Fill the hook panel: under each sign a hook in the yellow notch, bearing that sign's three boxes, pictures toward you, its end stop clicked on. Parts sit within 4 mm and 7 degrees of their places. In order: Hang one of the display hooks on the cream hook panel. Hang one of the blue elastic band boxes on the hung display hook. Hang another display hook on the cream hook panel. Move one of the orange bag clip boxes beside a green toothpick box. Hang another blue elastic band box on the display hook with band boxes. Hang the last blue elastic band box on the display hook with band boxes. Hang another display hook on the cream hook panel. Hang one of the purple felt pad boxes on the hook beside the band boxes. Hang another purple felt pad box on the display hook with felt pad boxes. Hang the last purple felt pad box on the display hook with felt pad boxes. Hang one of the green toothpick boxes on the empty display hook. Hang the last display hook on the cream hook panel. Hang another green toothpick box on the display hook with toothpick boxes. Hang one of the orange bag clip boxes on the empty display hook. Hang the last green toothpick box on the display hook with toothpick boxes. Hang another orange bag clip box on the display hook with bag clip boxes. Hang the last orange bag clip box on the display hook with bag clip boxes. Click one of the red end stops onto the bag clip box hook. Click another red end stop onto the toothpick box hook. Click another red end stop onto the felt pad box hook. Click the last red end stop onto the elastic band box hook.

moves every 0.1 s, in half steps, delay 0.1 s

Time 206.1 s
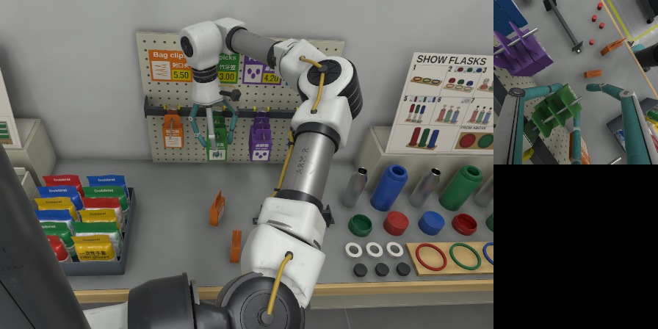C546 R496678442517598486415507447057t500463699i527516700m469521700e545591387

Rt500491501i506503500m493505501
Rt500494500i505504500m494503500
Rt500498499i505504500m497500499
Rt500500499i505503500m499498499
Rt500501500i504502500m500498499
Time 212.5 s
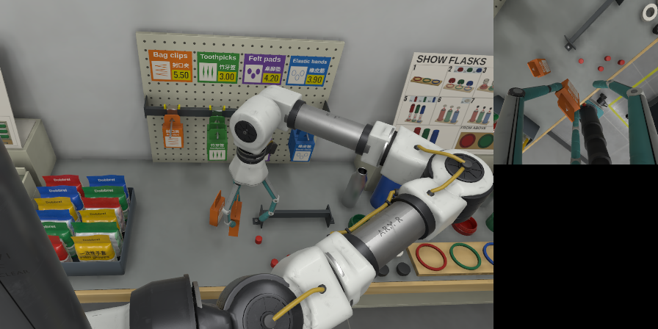C546 R514684392500600500532500405068t500461700i541523700m469518700e593608355

R404480567500578500500e420456581
R400484570500584500500
R402484570500586500500
R402486570502588502500
R402486572502588502500
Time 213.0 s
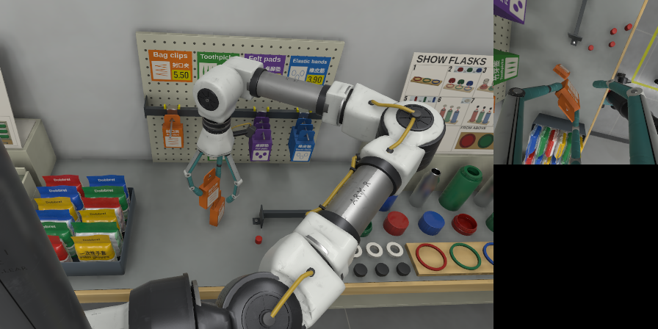C546 R494679406500600499478499402068t500461700i541523700m469518700e575599372

R398486572502588502500
R396484572502580500500e399476552
R400486570502570500500
R419488557502550500500
R442492539502532502500
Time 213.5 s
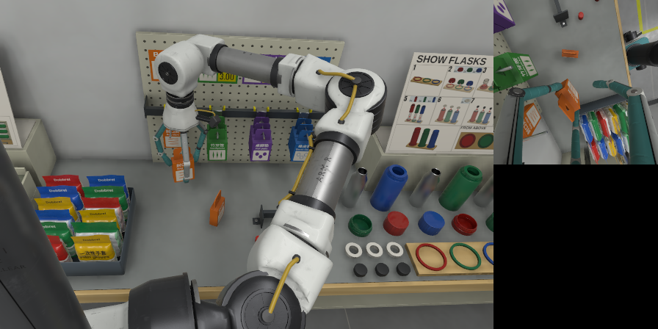C546 R473677422500600499426499433068t500461700i541523700m469518700e553593385

R469494520502516502500
R486494507
hold
R498496498
hold
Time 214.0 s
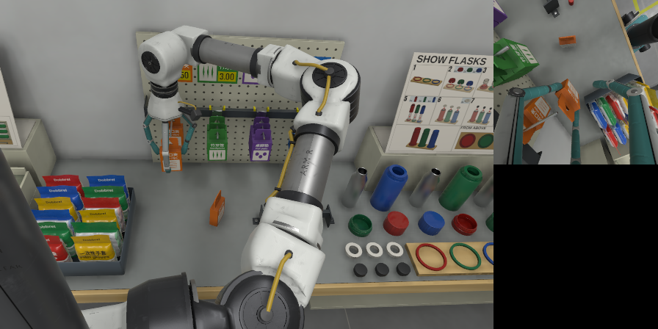C546 R466676428499600500417499444068t500461700i541523700m469518700e545593388

hold
R498498508500504500500
R497498520498506502500
R496498532
R494498540
R493496554
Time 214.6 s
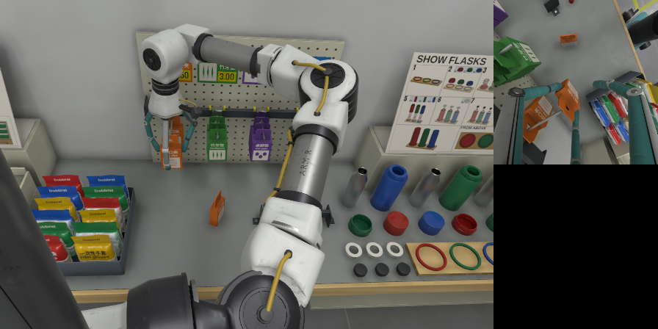C546 R466676431498600499416498446068t500461700i541523700m469518700e544594389

R494496564
R494496564
R495498552
R496502530
R499504512
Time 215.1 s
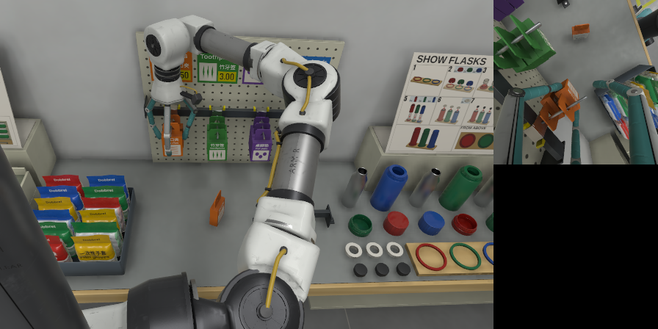C546 R465676443498600498416497447068t500461700i541523700m469518700e537596391

hold
hold
hold
Rt500493500m494503500
Rt500492501m493504501
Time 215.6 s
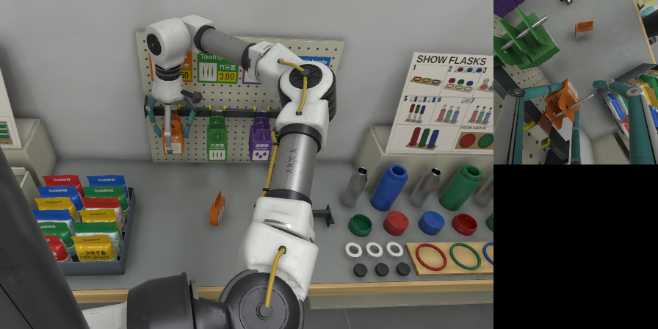C546 R465677445498600499416498446068t500462700i541523700m469518700e537597392

Rt500492501m493504501
Rt500495500m495503500
Rt500498499m497502499
Rt500500499
Rt500501500
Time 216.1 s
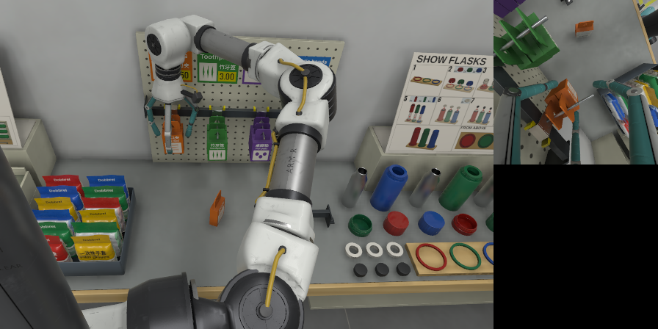C546 R465677445498600499416498446081t500452700i541523700m460523701e537597392

Rt500501500m500500499
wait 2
R499490474
R501480450
R508474419500494500500
R514474399500486500500e561476473
R524486389502468502500e574484468
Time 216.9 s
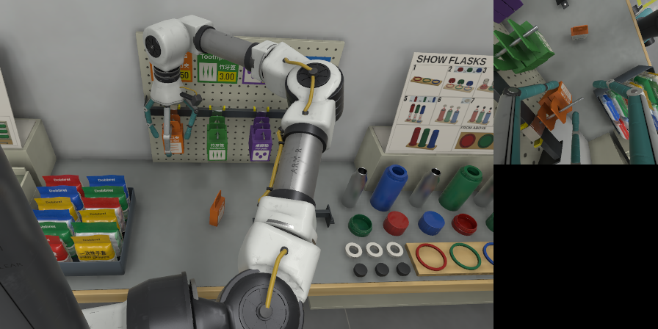C546 R465674439498600499416498446081t500453700i541523700m460523699e541595390

R534500388502450504500e584498465
R549518403504436506500e594516463
R562532424504430508500
R574544454506426508500
R583550477508422506500
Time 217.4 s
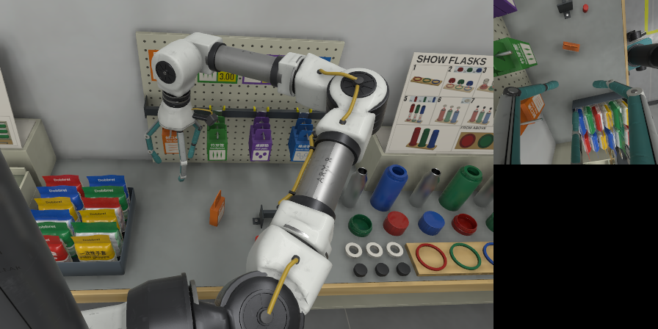C546 R473676418495600501440498420081t500453700i541523700m460523699e558594382

R590556493510418505500
R592558501510418505500
R594560503510424503500
R592558505510432503500
R574548506508450502500e557534451
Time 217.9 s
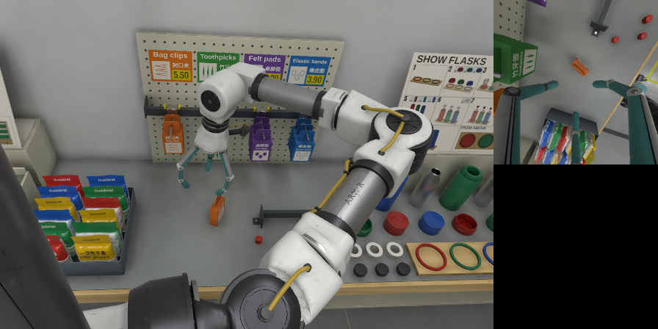C546 R492688416488599503493503400081t500453700i541523700m460523699e578606372

R552534505506468502500e538520464
R528518502504484500500
hold
hold
hold
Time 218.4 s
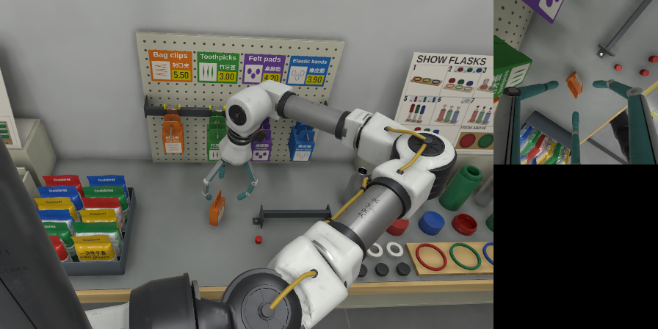C546 R503695418486599504518507402081t500453700i541523700m460523699e585610365

R500522498500504498500
R502550496500506498500
R504580496500508498500
R502590496
R500582496
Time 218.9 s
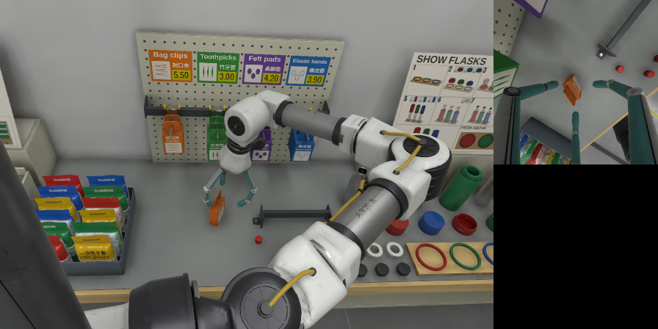C546 R503704417488599505515506401081t500453700i541523700m460523699e585612366

R500562496
R498534498
R500514498
hold
hold
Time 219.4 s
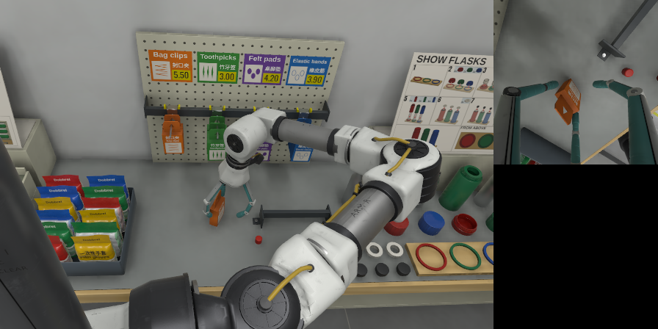C546 R503715417488599505514507401081t500453700i541523700m460523699e584617368

hold
Rt500506500m506497500
hold
Rt500506500m505497500
Rt500504500m505497500
Rt500503500m505497500
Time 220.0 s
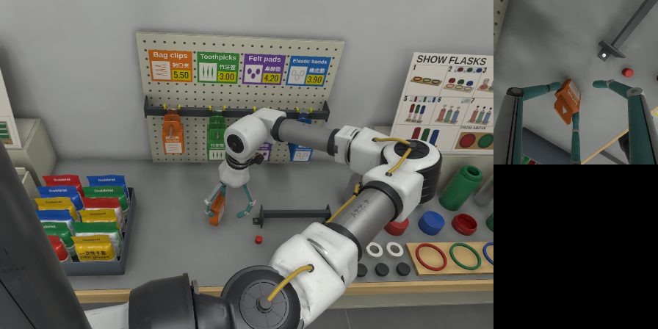C546 R504715417488599505514507401072t500460700i541523700m465520699e584617367

Rm505497500
Rt500502500m505497500
Rt500504500m505496500
Rt500505500m505495500
Rt500506499m506494499
Rt500506499m505494499
Rm505493499
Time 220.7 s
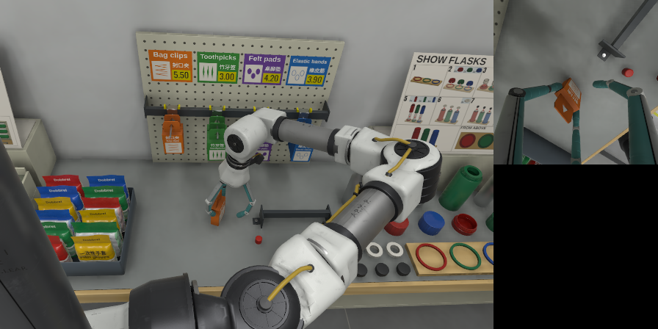C546 R504715417487599505514507401068t500462700i541523700m469519700e584617367

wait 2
R498472498
R498442498e509480489
R498402498e515468481
R498378496500502500500e513464481
R492372496500506500500e505466488
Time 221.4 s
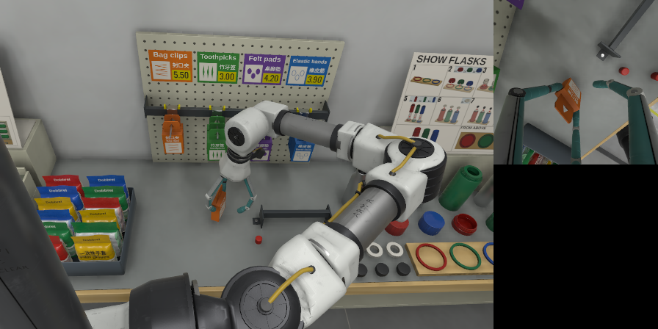C546 R504707418487599505514507401068t500462700i541523700m469519700e585614366

R482380501500514500500e494462498
R458400506498532498500
R433420514498554496500
R413446519498574496500
R403466521498584498500
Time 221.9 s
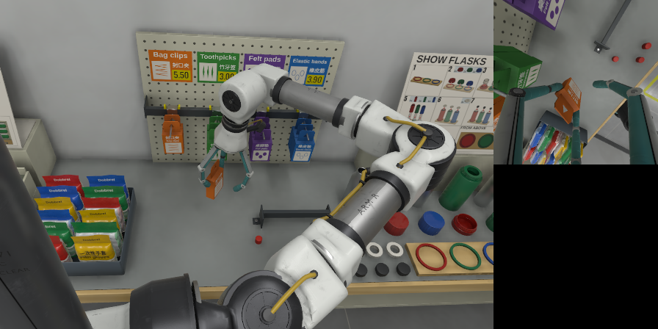C546 R498684419489599507498506400068t500462700i541523700m469519700e582605368

R401476522500588500500
R401480522502590500500e409462555
R399480522502586500500e403462551
R399482522504580502500e400464546
R415484519504562502500
